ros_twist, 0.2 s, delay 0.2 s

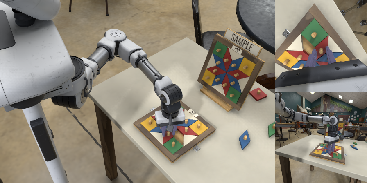R 579 -109 838, 0 -1 -100, -96 28 0, 30. Base. Camera 133 -809 1921, 28 64 -71, 91 -42 -2

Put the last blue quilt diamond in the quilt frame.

twist: {linear: {x: 0.027, y: -0.015, z: 0.094}, angular: {x: 0.00, y: 0.00, z: -0.16}}
gripper: {position: 0.030}
cmd_vel: {linear: {x: 0.000, y: 0.000}, angular: {z: 0.00}}
